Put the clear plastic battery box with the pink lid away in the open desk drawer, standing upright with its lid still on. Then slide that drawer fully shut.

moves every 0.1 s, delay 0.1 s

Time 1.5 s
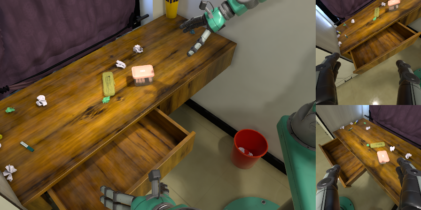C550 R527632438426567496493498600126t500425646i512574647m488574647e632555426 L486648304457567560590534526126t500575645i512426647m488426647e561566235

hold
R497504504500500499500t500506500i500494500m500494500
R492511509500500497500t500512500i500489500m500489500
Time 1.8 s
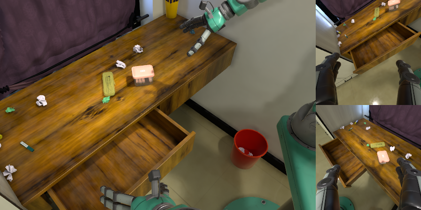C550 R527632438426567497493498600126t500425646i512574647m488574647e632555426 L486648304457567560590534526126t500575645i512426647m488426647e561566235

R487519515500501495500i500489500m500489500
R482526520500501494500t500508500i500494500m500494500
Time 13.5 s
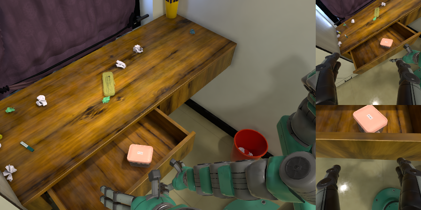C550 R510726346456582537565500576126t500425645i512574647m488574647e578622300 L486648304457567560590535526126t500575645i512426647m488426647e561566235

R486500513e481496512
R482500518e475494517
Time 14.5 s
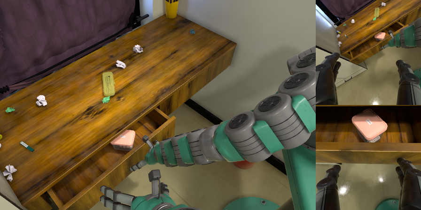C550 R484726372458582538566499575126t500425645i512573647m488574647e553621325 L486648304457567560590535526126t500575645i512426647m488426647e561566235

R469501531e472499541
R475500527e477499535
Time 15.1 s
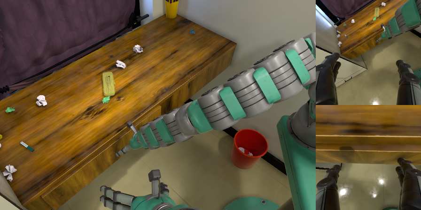C550 R470726387457582537565500576126t500425645i512575646m488574647e539620347 L486648304457567560590535526126t500575645i512426647m488426647e561566235

R493501507e494501510
R496501505i500499500e497501506
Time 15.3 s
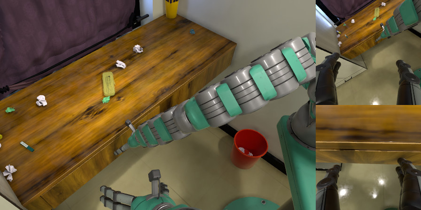C550 R468726388457582537565500576126t500425645i512575646m488574647e537620349 L486648304457567560590535526126t500575645i512426647m488426647e561566235

hold
hold
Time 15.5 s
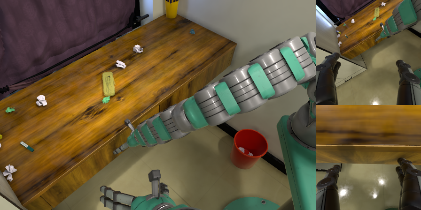C550 R468726389457582538566500575126t500425645i512574646m488574647e536620350 L486648304457567560590535526126t500575645i512426647m488426647e561566235

hold
hold
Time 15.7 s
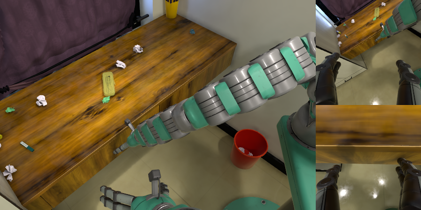C550 R468726389457582538566500575126t500425645i512574646m488574647e537620350 L486648304457567560590535526126t500575645i512426647m488426647e561566235

R505497495
R512493487
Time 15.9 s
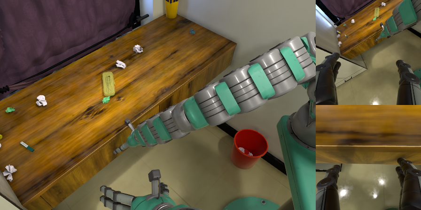C550 R468726389457582538566500575126t500425645i512574646m488574647e537620350 L486648304457567560590535526126t500575645i512426647m488426647e561566235

R521490478
R527487474
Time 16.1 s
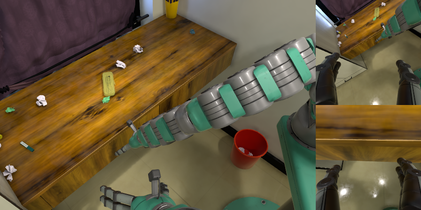C550 R471724385456582537565501576126t500425646i512574646m488574647e538618346 L486648304457567560590534526126t500575645i512426647m488426647e561566235

R526484472e524486463
R525485475e525489467
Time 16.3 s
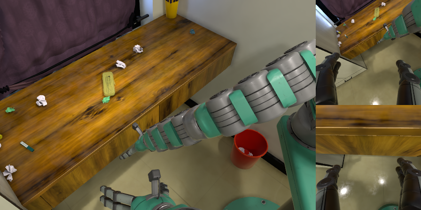C550 R477721379456582536564501577126t500425646i512574646m488574647e542615339 L486648304457567560590534526126t500575645i512426647m488426647e561566235

R520490480
R514493486
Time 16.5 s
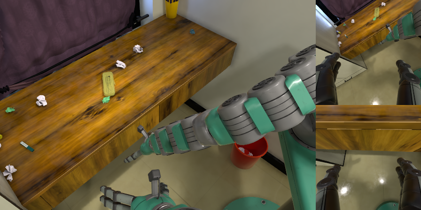C550 R482718374455582536564501577126t500425646i512574646m488574647e548612331 L486648304457567560590534526126t500575645i512426647m488426647e561566235

R506496492
hold
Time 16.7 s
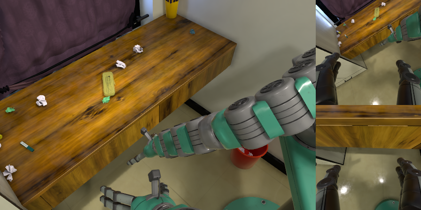C550 R485716371456582537564500577126t500425646i512574646m488574647e551610328 L486648304457567560590534526126t500575645i512426647m488426647e561566235

hold
hold
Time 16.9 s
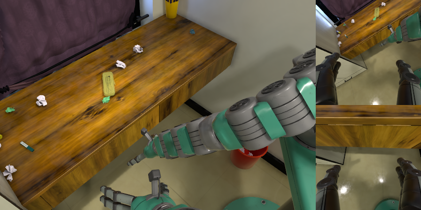C550 R485716371456582537564500576126t500425646i512574646m488574647e551610327 L486648304457567560590534526126t500575645i512426647m488426647e561566235

hold
hold
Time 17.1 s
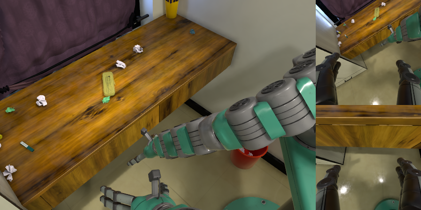C550 R485716371456582537565500576126t500425646i512574646m488574647e551610327 L486648304457567560590534526126t500575645i512426647m488426647e561566235

hold
hold
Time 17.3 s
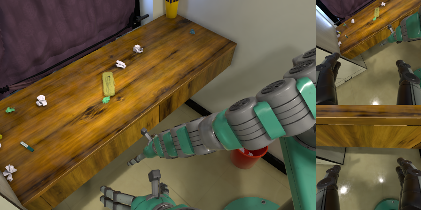C550 R485716371456582537565500576126t500425646i512574646m488574647e551610327 L486648304457567560590535526126t500575645i512426647m488426647e561566235

hold
hold
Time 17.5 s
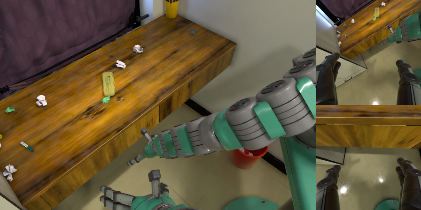C550 R485716371456582537565500576126t500425646i512574646m488574647e551610327 L486648304457567560590535526126t500575645i512426647m488426647e561566235

done
